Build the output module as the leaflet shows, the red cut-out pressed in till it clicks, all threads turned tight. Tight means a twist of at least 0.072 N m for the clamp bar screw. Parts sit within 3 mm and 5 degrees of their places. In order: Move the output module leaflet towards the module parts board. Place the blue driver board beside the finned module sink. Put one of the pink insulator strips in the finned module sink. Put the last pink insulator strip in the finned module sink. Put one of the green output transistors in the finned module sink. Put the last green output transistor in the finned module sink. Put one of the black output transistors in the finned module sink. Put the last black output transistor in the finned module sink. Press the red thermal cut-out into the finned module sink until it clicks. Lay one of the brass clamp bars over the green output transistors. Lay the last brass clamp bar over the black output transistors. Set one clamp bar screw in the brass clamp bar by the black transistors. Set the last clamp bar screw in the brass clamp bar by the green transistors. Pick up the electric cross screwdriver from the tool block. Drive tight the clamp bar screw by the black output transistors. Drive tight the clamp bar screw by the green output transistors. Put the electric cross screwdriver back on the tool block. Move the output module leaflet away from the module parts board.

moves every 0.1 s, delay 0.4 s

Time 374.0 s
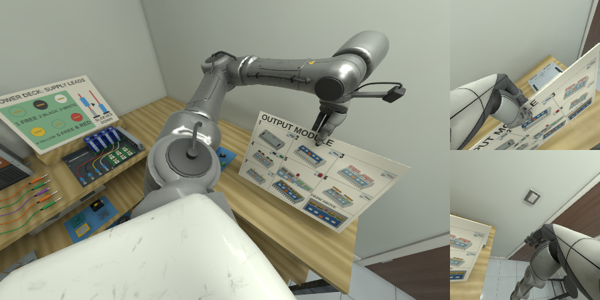C545 R616562274500600500589500545104t509490633i525612635m507613635r489613631e625522183 L571576336479595476439468428000t517458634i523444635m505445635r488446631e493540378 E563545

Lt497472486i497514493m501507496
Lt497471486i494508496
Lt497470486i494507497r501505498
Lt497471487i495511495
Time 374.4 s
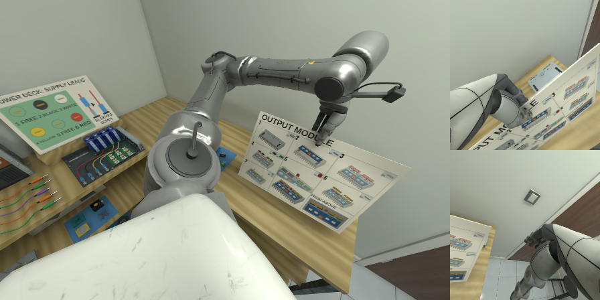C545 R616562274500600500589500545104t509490633i525612635m507613635r489613631e625522183 L571576336479595476439468428000t517458634i525444635m505445635r488446631e493540378 E563545

Lt497472487i496514494
Lt497473487i497517492r500501500
Lt496473488i497518492
Lt496473488i496516493
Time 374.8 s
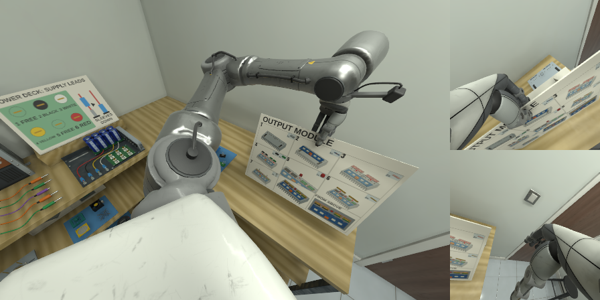C545 R616562274500600500589500545104t509490633i525612635m507613635r489613631e625522183 L571576336479595476439468428000t517458633i526444635m507444635r488445631e493540378 E563545

Lt497472487i494511495r500505498
Lt497471487r500507497
Lt497471487i496511495r500507497
Lt497472487i497515493r500504498
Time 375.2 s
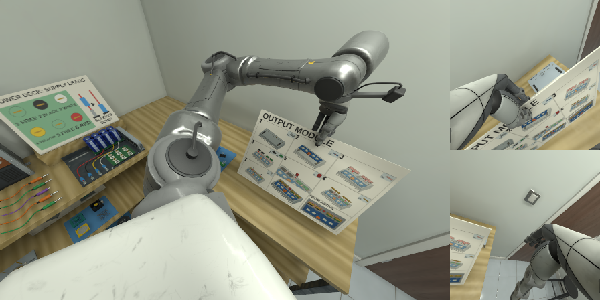C545 R616562274500600500589500545104t509490633i525612635m507613635r489613631e626522183 L571576336479595476439468428000t517458634i528445635m507445635r489445632e493540378 E563545

Lt497472487i497517492r500501500
Lt497472487m499507497
Lt497472487i498517492
Lt497472487r500503499
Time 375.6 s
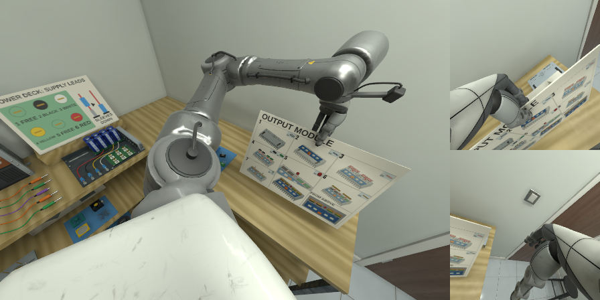C545 R616562274500600500589500545104t509490633i525612635m507613635r489613631e625522183 L571576336479595476439468428000t517458634i524443635m507445635r489448631e493540378 E563545

Lt497472487i496515493r500504498
Lt497471487i494510496r500506497
Lt497471487r500507497
Lt497471487i495512495
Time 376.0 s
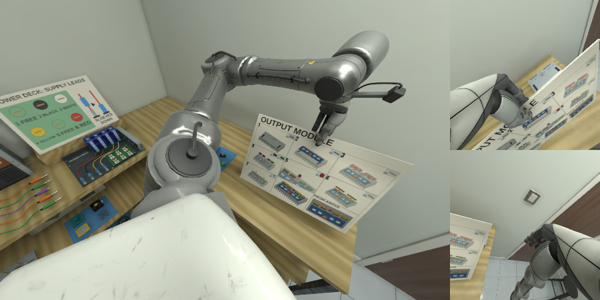C545 R616562274500600500589500545104t509490633i525612635m507613635r489613631e625522183 L571576336479595476439468428000t517458634i526444635m507445635r489446632e493540378 E563545

L496498501t497472487i495515493r500504498
L490498505t497472487i495517492
L484498510t497472487
L479497514t497472487
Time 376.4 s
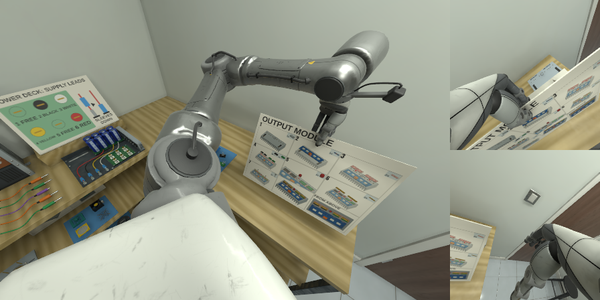C545 R616562274500600500589500545104t509490633i525612635m507613635r489613631e625522183 L571576336479595476439468428000t517458634i527444635m507444635r488446632e493540378 E563545

L475497517t497472487
L471497520t497472487
L469497522500500501500t497472487r501502499
L467497524t497472487i497517492
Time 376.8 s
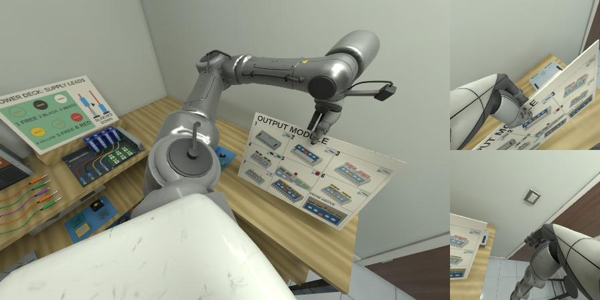C545 R616562274500600500589500545104t509490633i525612635m507613635r489613631e625522183 L567576339479595476439468428000t517458634i524443635m507445635r488447631e487539379 E563545

L466497524t496472487
L466497524t496472487i500518491
L466496524t496472487i502520490r500501500
L466497524t496472487i502519490r500502499
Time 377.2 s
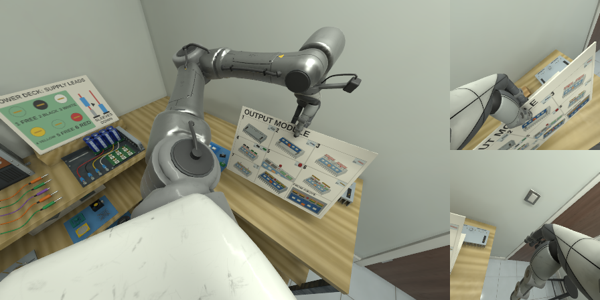C545 R616562274500600500589500545104t509490633i525612635m507613635r489613631e626522183 L556575348479595475439467428000t517458634i524443635m507445635r488447631e469534378 E563545

L466497523t496472487i500518492
L466497523t496472487i498513494r500505497
L466496524t496472487i498513494
L466497525t495472487i498515493e476479473
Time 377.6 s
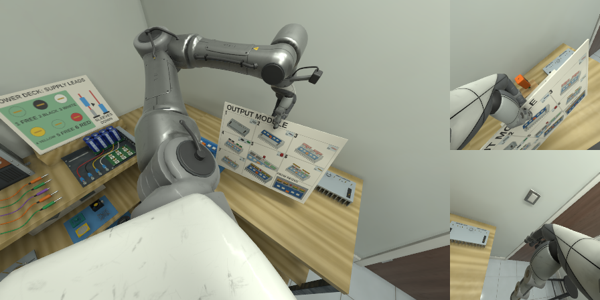C545 R616562274500600500589500545104t509490633i525612635m507613635r489613631e626522182 L541575359478594475439467428000t517458634i521444635m507445635r489448631e448523371 E563545

L466497524t495472487i497514494r500503498e481484476
L466497524t495472487i499516493e483485477
L466496524t495472487i499518491r500501500e486487479
L466497524t495472487i496514493e488490482
